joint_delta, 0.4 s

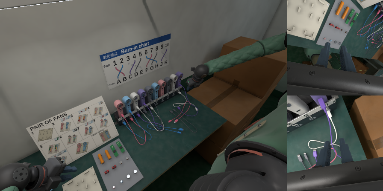R joints 93 70 -119 124 -126 62 -102, 645 -390 141, 34 -7 -94, -21 -98 0, 21. L joints 109 104 -119 126 -75 66 -147, 485 514 255, 14 -48 -87, 24 -83 50, 24. Torso joints 792. Base. Camera 122 372 842, 64 -40 -66, -57 -82 -5

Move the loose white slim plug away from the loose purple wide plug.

R451512494542545546649497 L499499498499499497499500 T503 B500500500
